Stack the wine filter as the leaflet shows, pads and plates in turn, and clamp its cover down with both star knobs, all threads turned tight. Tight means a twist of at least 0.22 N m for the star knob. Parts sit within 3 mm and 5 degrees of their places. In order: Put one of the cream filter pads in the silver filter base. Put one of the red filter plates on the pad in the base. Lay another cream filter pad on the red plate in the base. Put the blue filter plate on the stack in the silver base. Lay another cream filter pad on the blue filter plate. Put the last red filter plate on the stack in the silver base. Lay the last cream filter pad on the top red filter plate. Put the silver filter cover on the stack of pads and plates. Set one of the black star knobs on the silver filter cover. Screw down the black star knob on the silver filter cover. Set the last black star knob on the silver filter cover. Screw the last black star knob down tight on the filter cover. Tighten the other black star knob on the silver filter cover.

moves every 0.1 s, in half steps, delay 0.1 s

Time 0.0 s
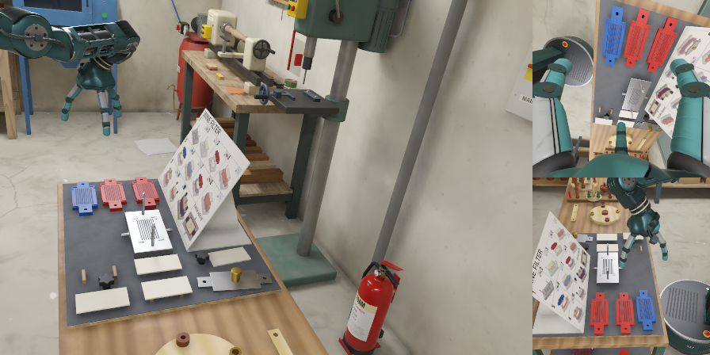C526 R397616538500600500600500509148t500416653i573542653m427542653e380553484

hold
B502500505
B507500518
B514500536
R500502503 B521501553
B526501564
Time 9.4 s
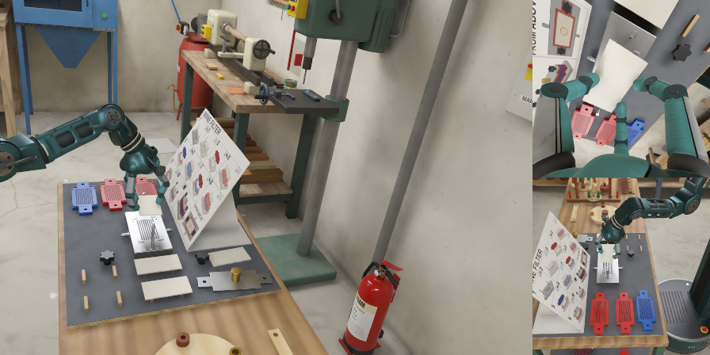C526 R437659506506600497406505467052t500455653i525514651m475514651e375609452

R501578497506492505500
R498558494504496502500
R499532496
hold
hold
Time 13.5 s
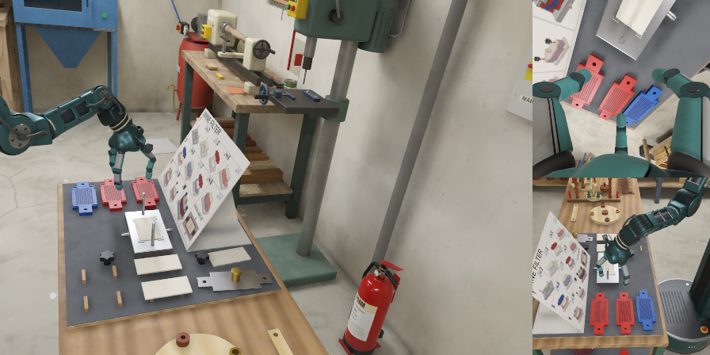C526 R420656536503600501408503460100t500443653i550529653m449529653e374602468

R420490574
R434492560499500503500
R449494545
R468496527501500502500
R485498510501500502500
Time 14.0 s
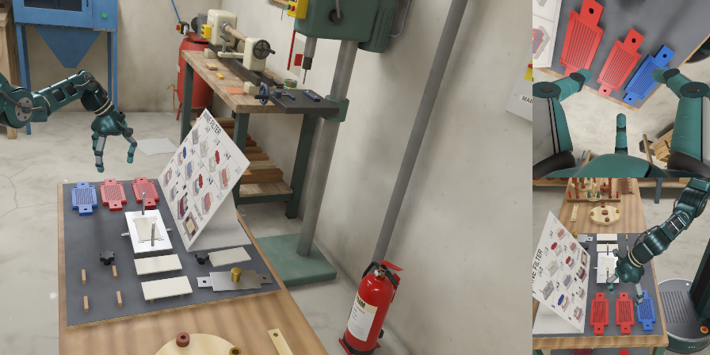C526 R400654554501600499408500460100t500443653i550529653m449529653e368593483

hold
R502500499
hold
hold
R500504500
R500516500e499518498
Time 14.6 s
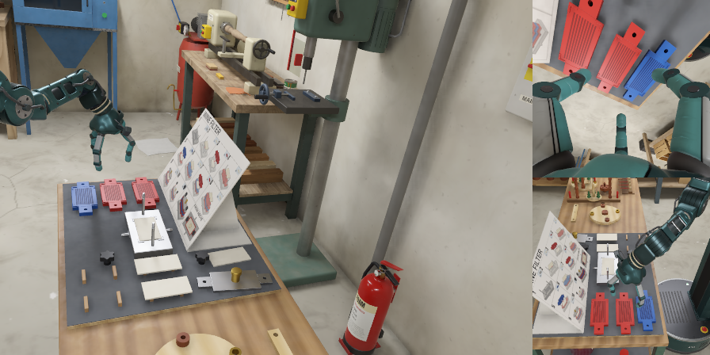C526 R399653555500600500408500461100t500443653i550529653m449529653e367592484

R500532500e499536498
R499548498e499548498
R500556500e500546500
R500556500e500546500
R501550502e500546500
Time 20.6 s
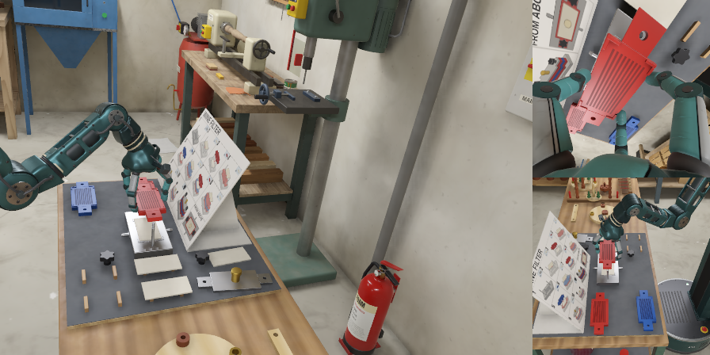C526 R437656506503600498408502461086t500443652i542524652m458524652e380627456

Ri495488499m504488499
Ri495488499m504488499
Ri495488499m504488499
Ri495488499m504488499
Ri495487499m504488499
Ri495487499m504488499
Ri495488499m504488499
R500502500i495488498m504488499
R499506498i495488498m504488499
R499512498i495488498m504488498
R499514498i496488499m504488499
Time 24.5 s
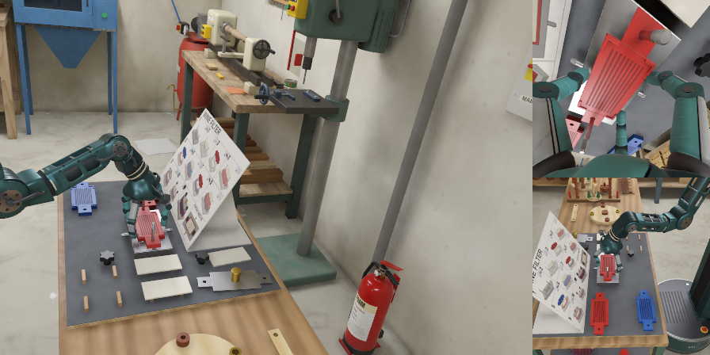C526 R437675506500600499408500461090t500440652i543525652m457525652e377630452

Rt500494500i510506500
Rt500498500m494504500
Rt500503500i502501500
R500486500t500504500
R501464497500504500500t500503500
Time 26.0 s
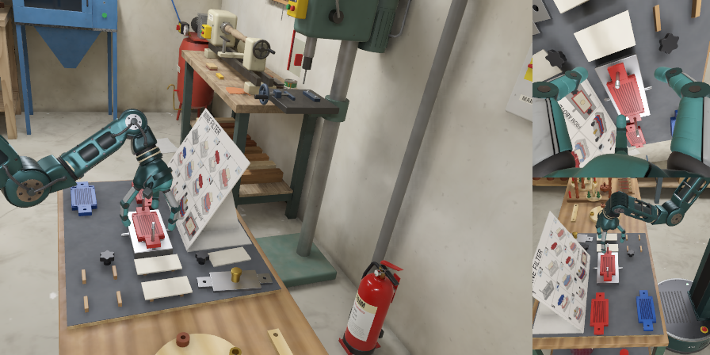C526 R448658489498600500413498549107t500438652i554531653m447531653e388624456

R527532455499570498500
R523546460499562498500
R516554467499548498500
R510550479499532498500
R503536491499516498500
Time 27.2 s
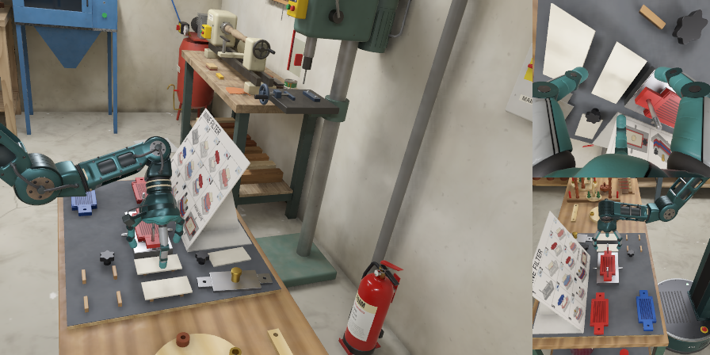C526 R455672477500600500460500592107t500438652i554531653m447531653e394621455

R501516502t500511500i490494500m510494500
R501516502i496498500m504498500
R500516500t500498500
R500514500t500500499i492496499m507496499
R499514498t500502500i498499500m502499500
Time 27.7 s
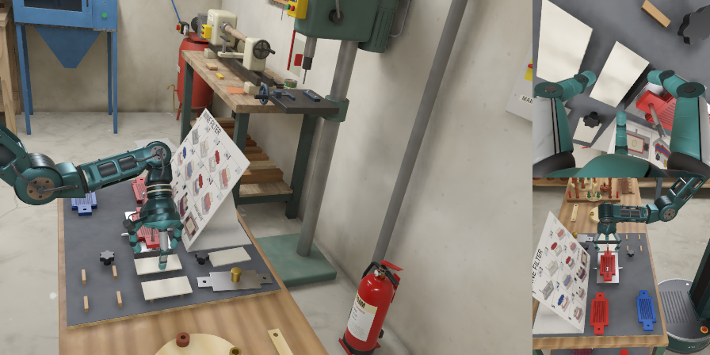C526 R455676477500600500460500592087t500449652i545526653m456526653e394621455

R500514500t500505500i495497500m505497500
R500514500t500502500i502501500m498501500
R500512500m498501500
Rt500499500i502501500
R500504500
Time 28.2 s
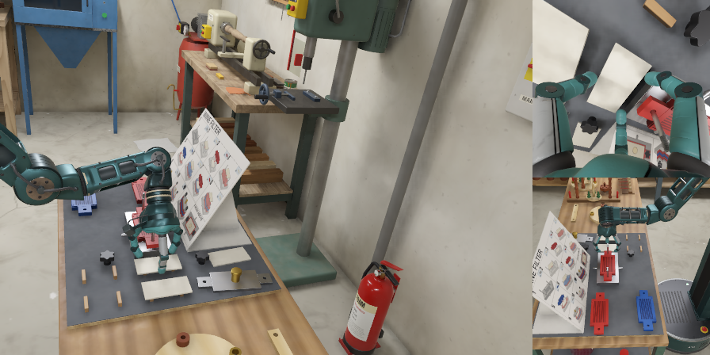C526 R455679477500600500460500592080t500451652i542524652m458524652e394621455

hold
R500500500
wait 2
Rt500503500i498499500m502499500
Rt500508500i493496500m507496500
Rt500512500i490494500m510494500
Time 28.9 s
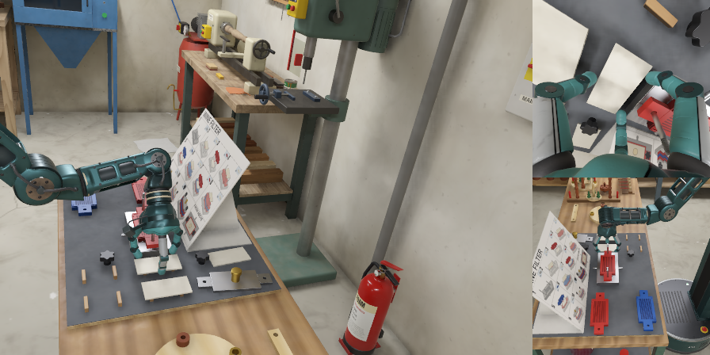C526 R455679477500600500460500592081t500451652i542524652m458524652e394621455

Rt500512500i490494500m510494500
Rt500497500i489494500m503498500
Rt500494500i489494500m498501500
Ri492495500
Rt500507500i498499499m505497499
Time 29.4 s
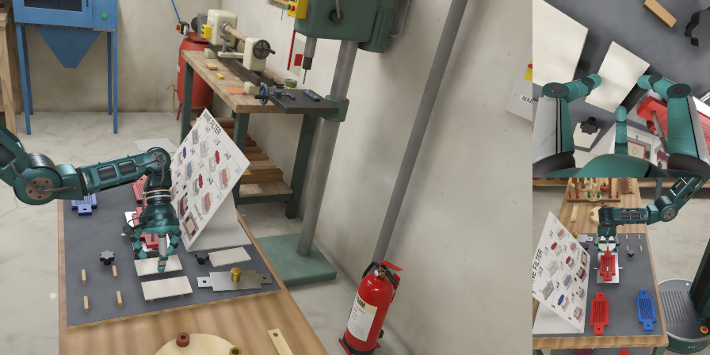C526 R455679477500600500460500592061t500457652i530517653m466520653e394621455

Rt500511499i496498497m511494498
Rt500514498i492496496m514492497
Rm510494497
hold
hold
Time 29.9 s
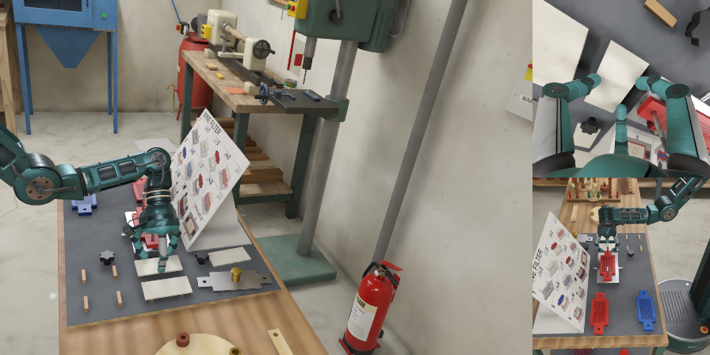C526 R455679477500600500460500592056t500457653i528516652m471517652e394621455

R500478500501498502500
R501450502501494502500
R503416508500476500500
R500398514499458498500
R494396526499442498500
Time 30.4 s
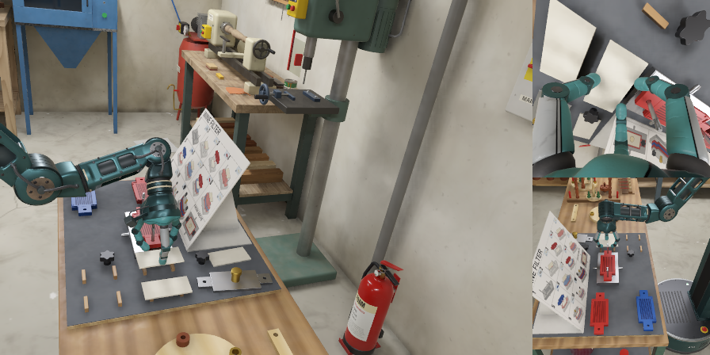C526 R456670477500600500454500589054t500456653i527515651m473516651e394621455

R485410537497432499500
R473430553497426499500
R465448565500424500500
R456464574500422500500
R451474577502424499500
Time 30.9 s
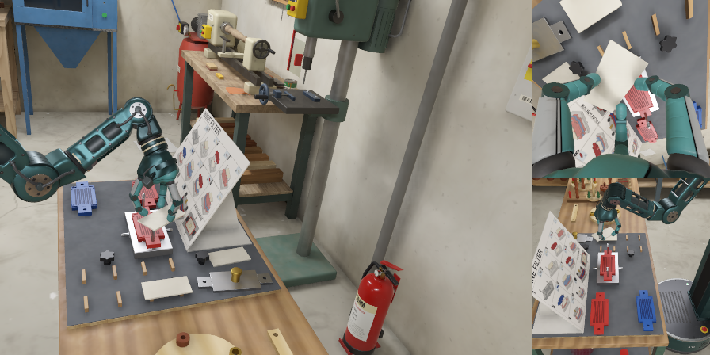C526 R451649488501600499412502548054t500456653i527515651m473516651e390622459

R454494571501426497500
R462514561501430497500
R472544544499438498500
R479570526498446501500
R486586512499458503500
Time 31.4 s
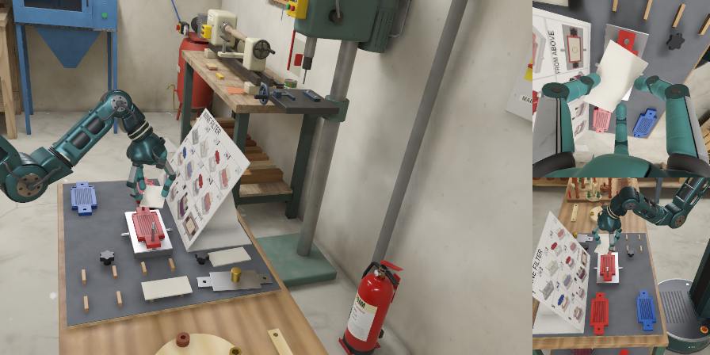C526 R441649505504600500401503486054t500456653i527515651m473516651e383625459

R489588502502468503500
R492574498502482503500
R495556496501490502500
R498530497
hold
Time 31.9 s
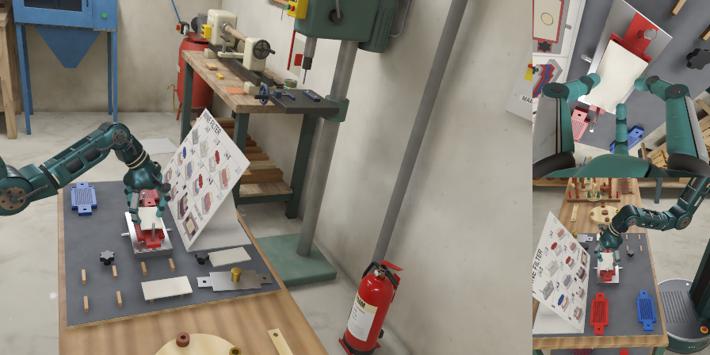C526 R438669506501600500408501462054t500456653i527515651m473516651e378629453

hold
hold
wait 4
R497502499502500499500
R496502498501498497500
R495504496501498497500
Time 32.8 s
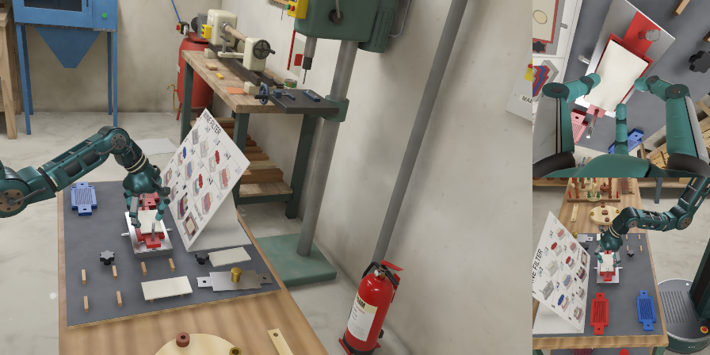C526 R438670506501600501408502461054t500456653i527515651m473516651e377630452

R499504498
R500506500
R501506502
R500506500
hold
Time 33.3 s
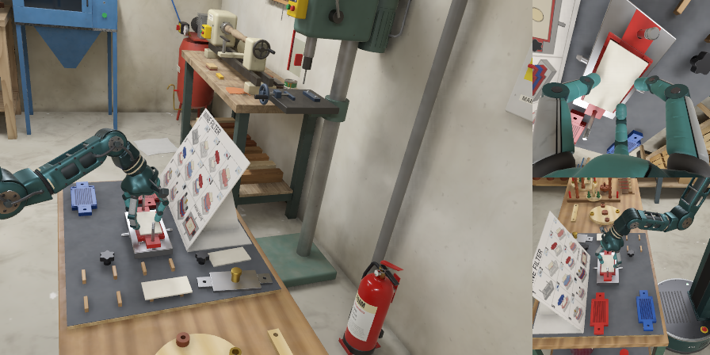C526 R437672506503600501408503461054t500456653i527515651m473516651e376630451

hold
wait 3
Rt500511498i497498499m503498499
Rt500499499i509505501m491505501
Rt500486500i523513502m477513502
Rt500480499i527515501m474515501
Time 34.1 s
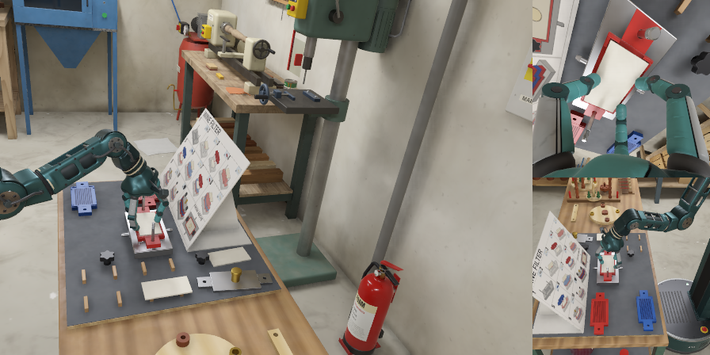C526 R437672506503600501408503461060t500456653i531518652m469518652e376630451

Rm481511500
hold
Rt500498500
hold
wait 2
R498488501
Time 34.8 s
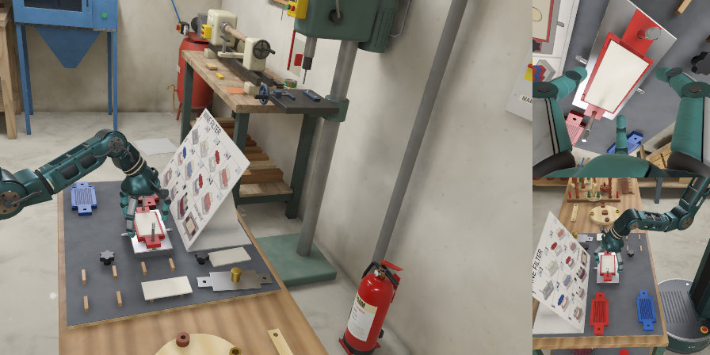C526 R437672506503600501408503461109t500437652i554531653m446531653e376630451

R495464503
R481440515501500497500
R459426533
R435428550501500497500
R414440562501502497500
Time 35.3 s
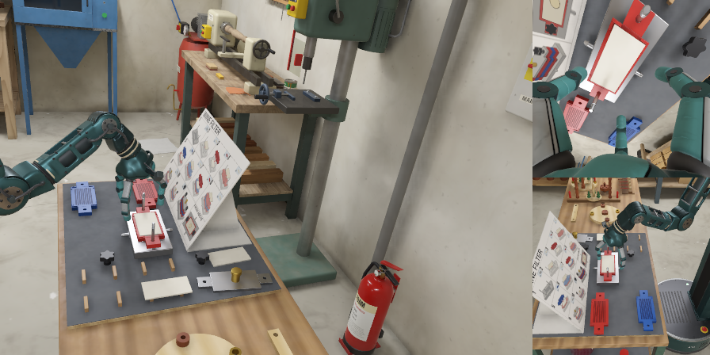C526 R431659510504600502408504461109t500437652i554531653m446531653e376629454

R401464568502502499500
R396488572
R396510572499500503500
R397524569499500506500
R399538565497500507500
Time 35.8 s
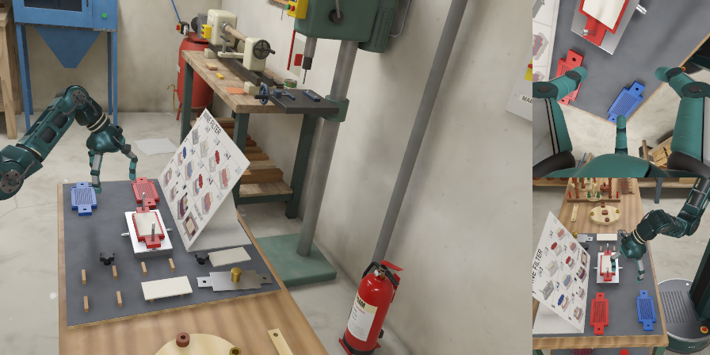C526 R406655528505600502408505462109t500437652i554531653m446531653e368627463

R403550564497498507500
R410560557
R424562545501498504500
R444558531
R465552517499500503500
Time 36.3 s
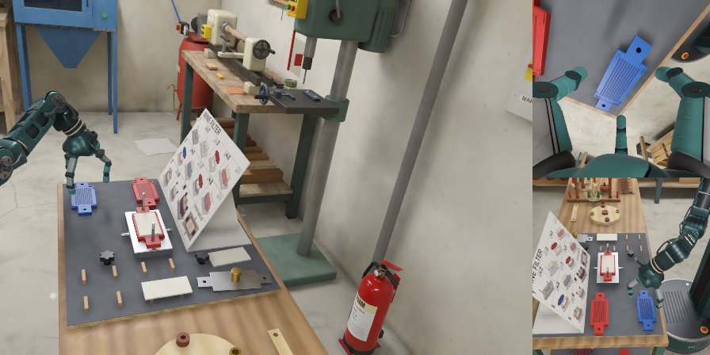C526 R384668542501600500408501461109t500437652i554531653m446531653e360625470

R481538508
hold
hold
hold
R502500499
hold
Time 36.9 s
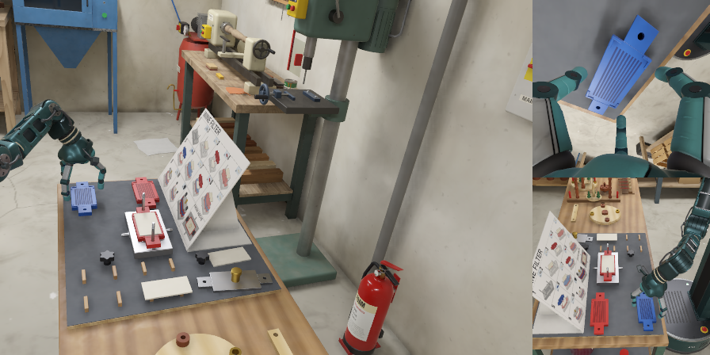C526 R380675543500600500408500461109t500437652i554531653m446531653e358624471

hold
hold
R500514500
R498530501
R498538501
R500534500
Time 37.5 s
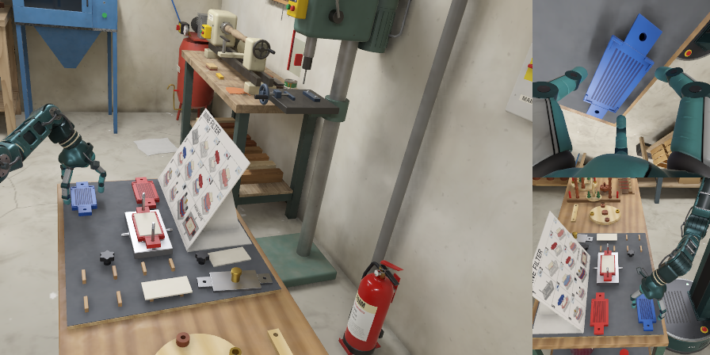C526 R380679544500600500408500461109t500437652i554531653m446531653e358624471

R500520500
hold
R500500500
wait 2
Rt500508500i496497500m505497500
Rt500514500i491495500m509495500
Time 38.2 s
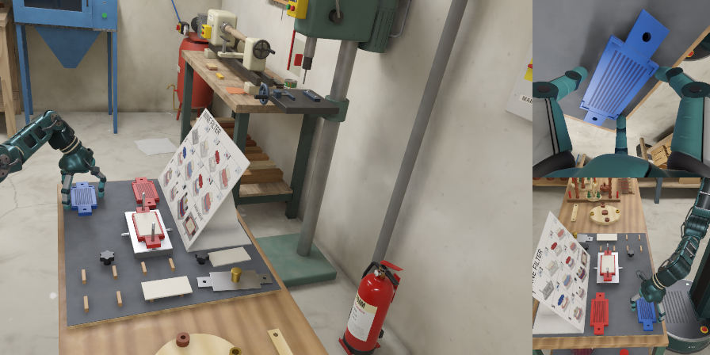C526 R380682544500600500408500461109t500437652i554531653m446531653e358624471

Ri490494500m510494500
Rt500496500i490494500m499500500
Rt500494500i490494500m498501500
Rt500498500i499499500m503498500
Rt500507500i495497499m511494499
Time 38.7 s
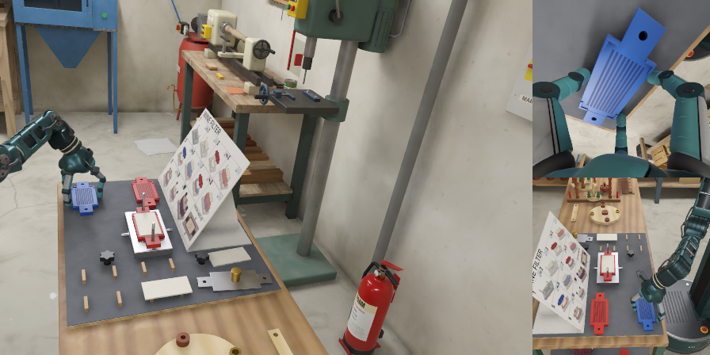C526 R380682544500600500408500461095t500440653i543525653m450529653e358624471

Rt500513499i489493498m518490498
Rt500514499i486492497m516491498
Rt500519498i483490496m516491497
Rt500520498i485491497m513492498
Ri487492498m512493498
Rt500519498i488492498m511493498
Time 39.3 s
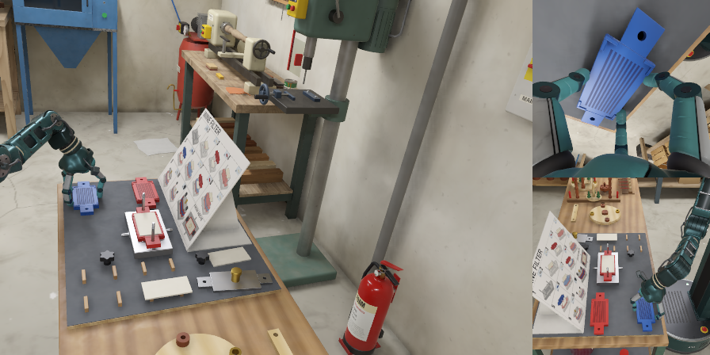C526 R380682544500600500408500461083t500442652i538522652m460523652e358624471

R502486499i489491498m511492498
R505462497i489491497m511492498
R522438490i489490497m511492498
R545422474i489490497m510492498
R568418458i490489498m510491498
R583422448i490489498m510491498
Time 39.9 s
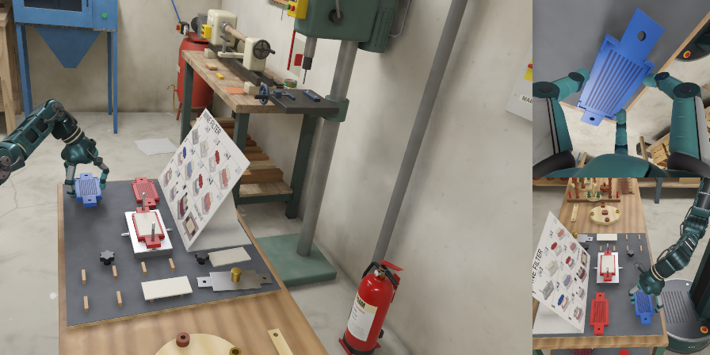C526 R384671541500600500408500461082t500441652i538522652m461523652e360625470

R591432442497500499500i490488498m509491498
R594438440i491488497m509491498
R597446436i491487497m509490498
R598450435i491487497m509490498
R600460431499500498500i491487497m508490498
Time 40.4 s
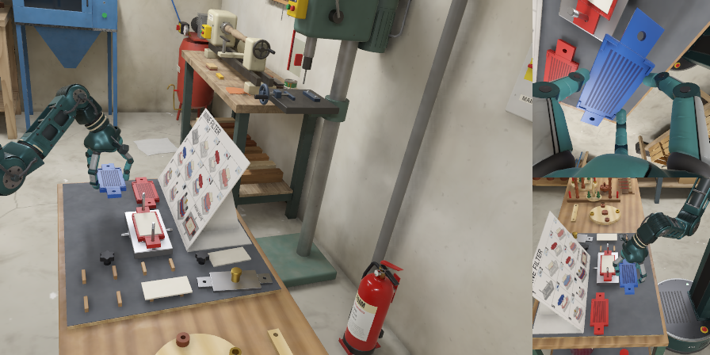C526 R407654527500600499408500461082t500441652i538522652m461523652e369626465

R602470430499500496500i492487497m508490498
R596492431i492487497m508490498
R584514439499500496500i492486497m507490498
R563532454498500497500i492486497m507490498
R538540471498500497500i492486497m507490498
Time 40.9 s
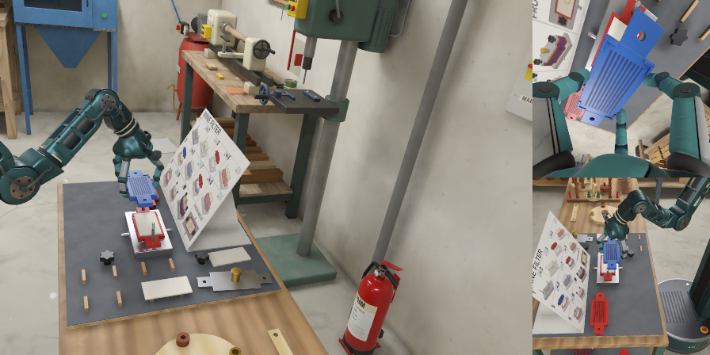C526 R432650509502600499408501460082t500441652i538522652m461523652e379626459

R518532488i493486497m506490498
R505516497i493486497m506490498
Ri492486497m506490498
Ri492486498m506489499
Ri492486498m505489499
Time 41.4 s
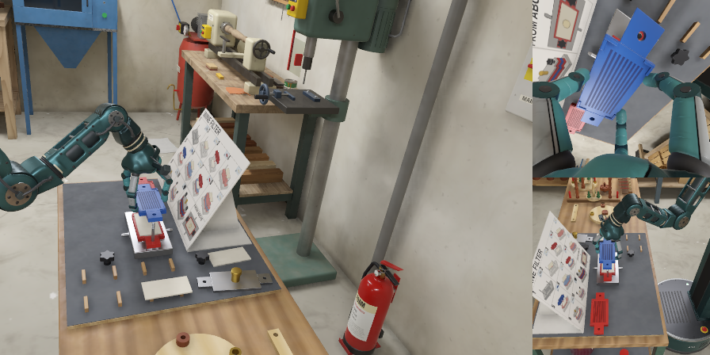C526 R437656506503600498408502460082t500441652i538522652m461523652e380628455

Ri492486498m505489499
Ri492486497m505489498
Ri492487497m505488498
Ri492487497m505488498
Ri492487497m505488498
Ri492487498m504488499
R499502498i492487498m504488499
R499506498i492487498m504488499
R499510498i492487497m504488498
R499512498i492487497m504488498
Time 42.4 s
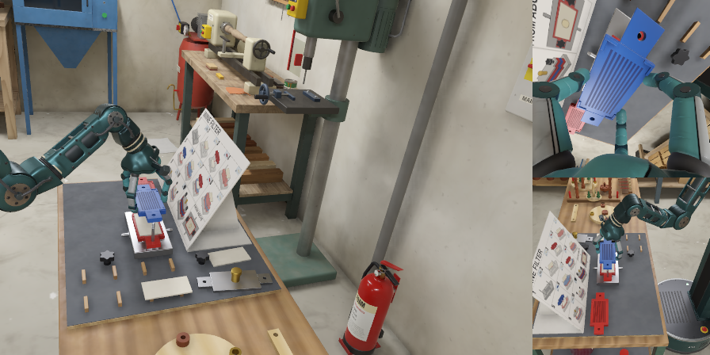C526 R437656505503600498408502460083t500441652i538522652m460523652e379628455

R500514500i492487497m504488498
R500514500i492487498m504488499
R500516500t501519499i492487498m504488499
R497516499t501519499i492487498m504488499
R497516499i492487498m504488499
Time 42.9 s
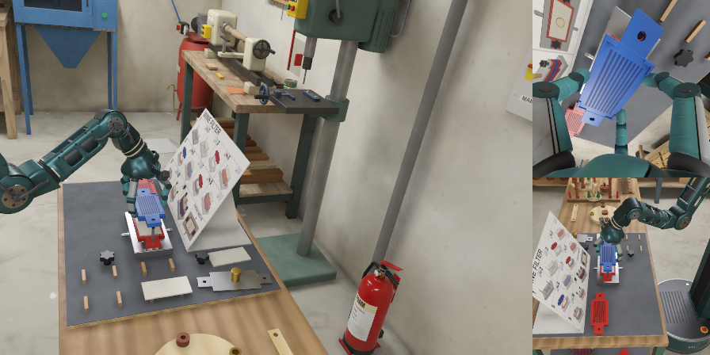C526 R437660505503600498408502460083t500441652i538522652m460523652e379629454

R497518499i492487497m504488498
R500524500501500502500t501520498i492487497m503488498
R502532499502500506500i492487498m503488499
R503536498503500508500t501520498i492487497m503488499
R502536499t501520498i492487497m503488499
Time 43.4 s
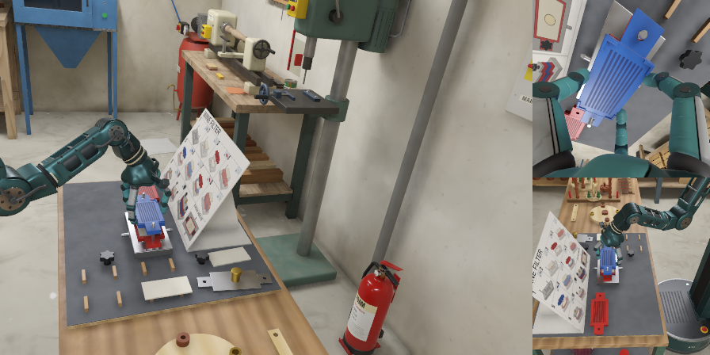C526 R437666505501600499408501461082t500441652i538522652m461523652e378629453

R500526500t501519499i492487498m503488499
R500512500t501519499i492487498m503488499
Rt501519499i492487498m503488499
Rt501519499i492487498m503488499
Rt501519499i492487498m503488499
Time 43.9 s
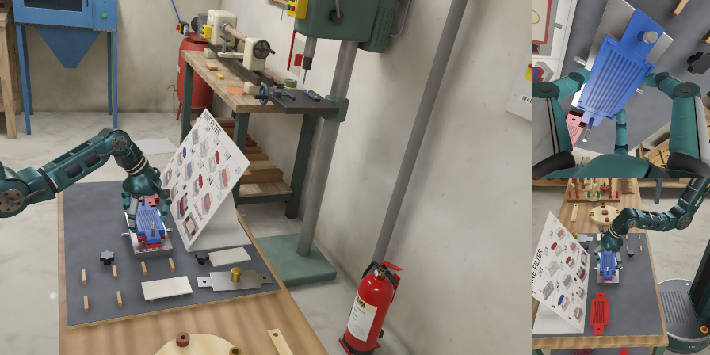C526 R437671505500600499408499461082t500441652i538522652m461523652e378630452

Rt501519499i492487498m503488499
Rt501519498i491487497m503488499
Rt501519498i491487497m503488499
Rt501519499i491487498m503488499
Rt501510500i496494499m502495500
Rt500500501i500500501m500500501
Rt500499500i501500500m499500500
Rt500499500i501501500m499501500
Rt500499500i502501500m498501500
Rt500498500i503502500m497502500
Rt500493500i513507500m487507500
Rt500494500i514508500
Rt500498500i510506500
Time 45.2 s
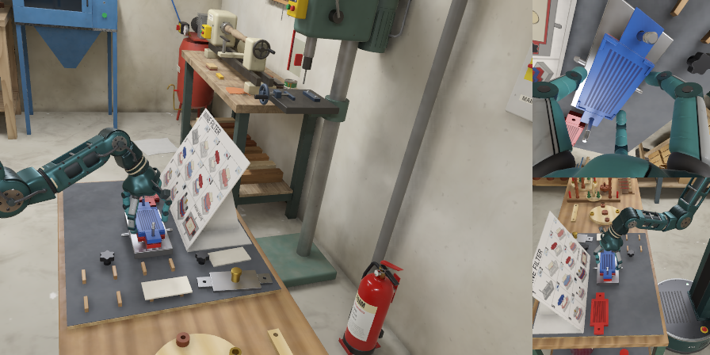C526 R437671505500600499408499461095t500435652i544525653m455526652e378630452

Rt500503500i504502500
Rt500504500
Rt500505500
R502488499500502500500
R502466496500504500500
R511444485500516500500
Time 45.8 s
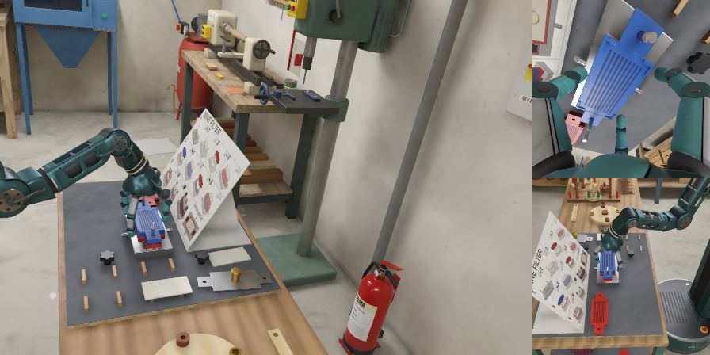C526 R437671505499600499408499461107t500438652i553531653m447531652e378630452

R525432466501534502500
R540436448501554502500
R549452434501568502500
R552472428501576502500
R553486425501578502500
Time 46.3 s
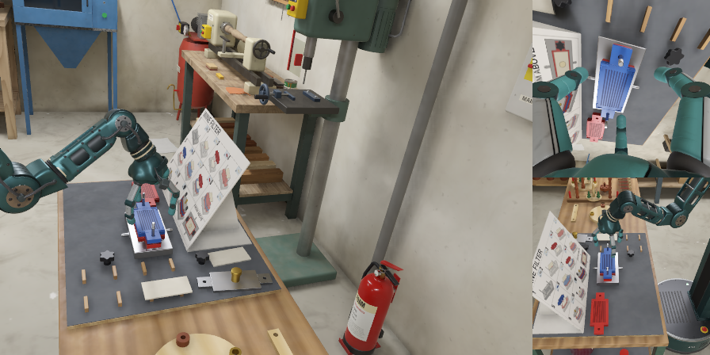C526 R444656495499600501400499495107t500438652i553531653m447531652e384627454

R551498423498578501500
R549506420497576499500
R547520417496576501500
R545538413498576501500
R540552414497572499500
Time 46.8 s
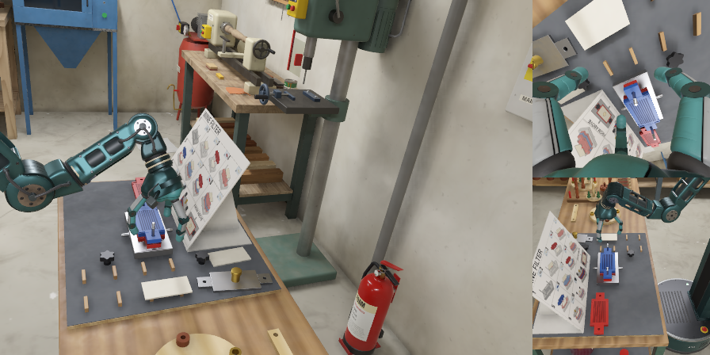C526 R457656475499600502420498560107t500438652i553531653m447531652e393623451

R533558421497564499500
R524554440496548498500
R512548460496530498500
R504534481499514498500
R500516493
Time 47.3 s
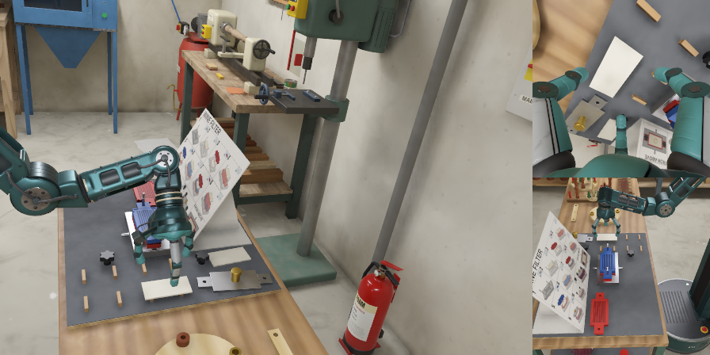C526 R465670458500600500458500591107t500438652i553531653m447531652e398622447

hold
R500500500
hold
hold
R500508500t500504500i496498500m505497500
R500516500
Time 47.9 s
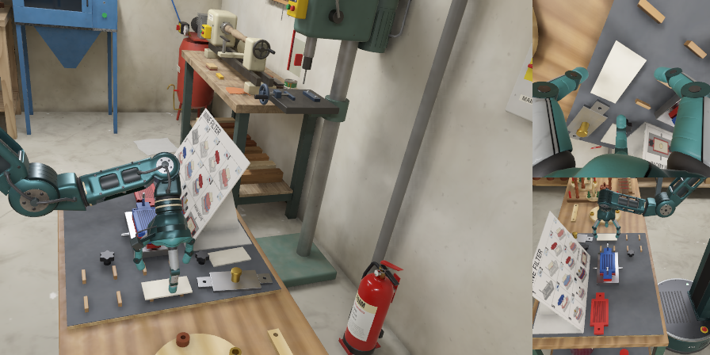C526 R465672457500600500460500592107t500438652i553531653m447531652e398622446

R499520498i496498500m505497500
R499520498t500502500i496498500m504498500
R502518499t500502500i496498500
R502518499t500503500
R500516500t500503500
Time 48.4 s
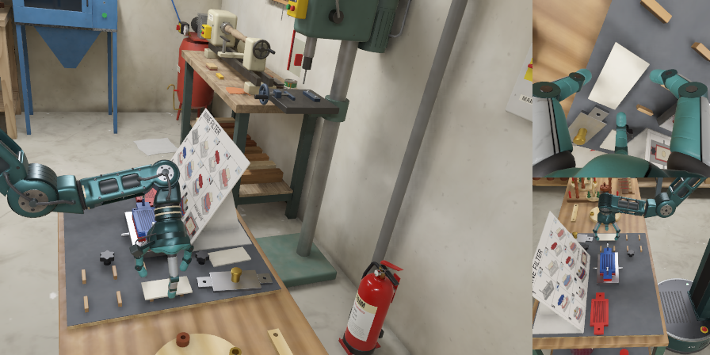C526 R465677456500600500460500592094t500443652i547527653m453527652e397622446

R498516501t500501500i498499500m502499500
R500510500t500505500i492495499m508495500
R500504500t500502500i498499500m502499500
Ri502501500m498501500
Rt500499500
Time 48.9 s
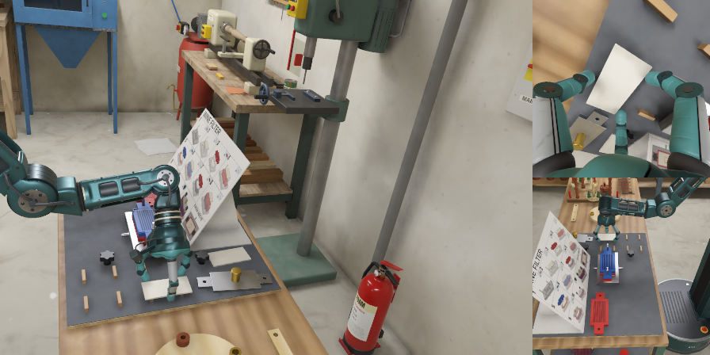C526 R465680456500600500460500592084t500448652i543525652m458524652e397623446

R500500500
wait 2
Rt500506500i495497500m505497500
Rt500511500i490494500m510494500
Rt500512500i490494500m510494500
Rt500512500i490494500m510494500
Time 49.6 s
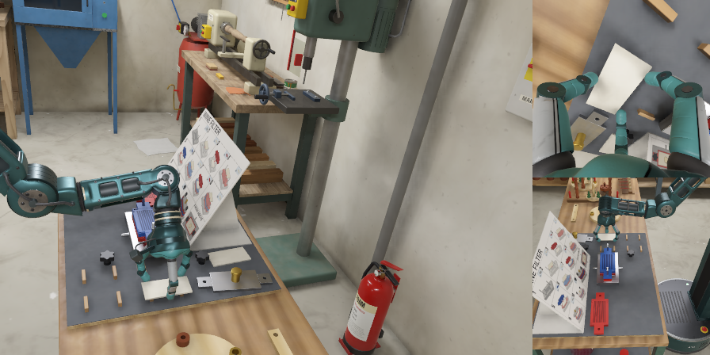C526 R465680456500600500460500592075t500454653i540523652m461523652e397623446

Rt500498500i490494500m510494500
R500502500498502501500i489494500m499500500
Ri489494500
Rt500501500m499501500
Rt500506499i497499498m508495498
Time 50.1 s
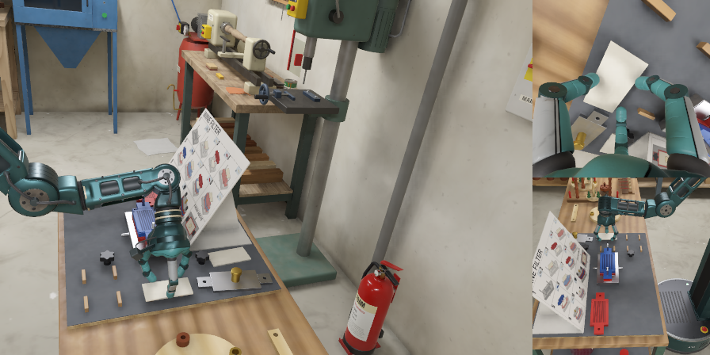C526 R465679457500600500461500592063t500455652i528516653m464521653e398622446

Rt500509499i494496496m513492497
Rt500510498i491495495m514492496
hold
hold
hold
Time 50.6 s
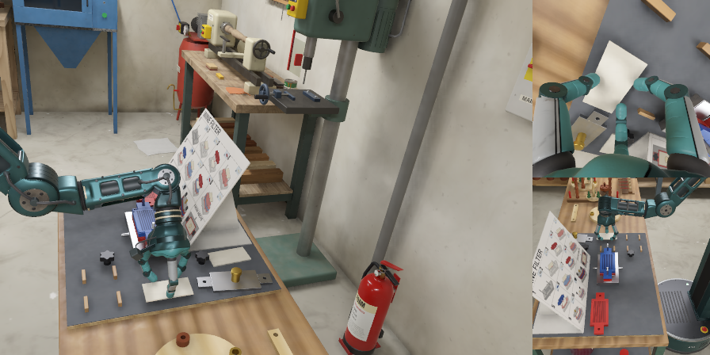C526 R465679456500600499461500592053t500455652i525515651m474515651e398622446

R499480503500498500500i494497498
R497454509500492500500
R492428530500478500500
R480418552500462500500
R470418576500448500500
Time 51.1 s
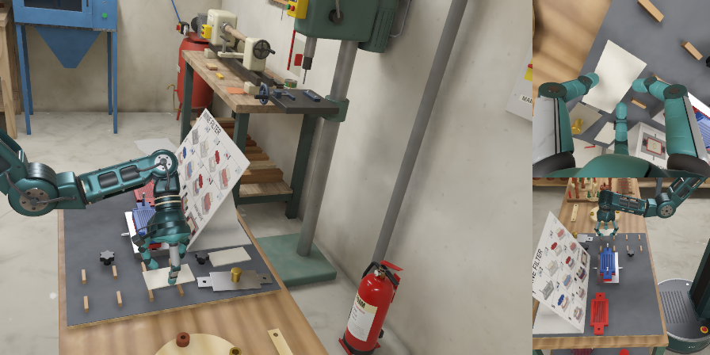C526 R464669460500600499452501587051t500454652i524514650m476514650e397622447

R464426588500438500500
R458436594498432501500
R455446597498428501500
R449458598500426500500
R445466596502424499500
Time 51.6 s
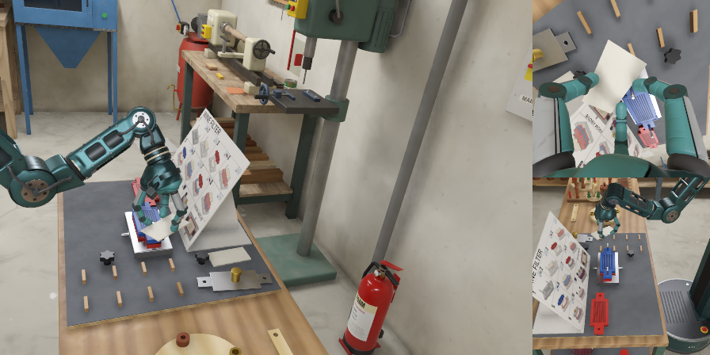C526 R454652483501600498412501547051t500454652i524514650m476514650e391623455

R444480592502426499500
R446494584500428500500
R455516565500436500500
R465536544500444500500
R477560523501454502500
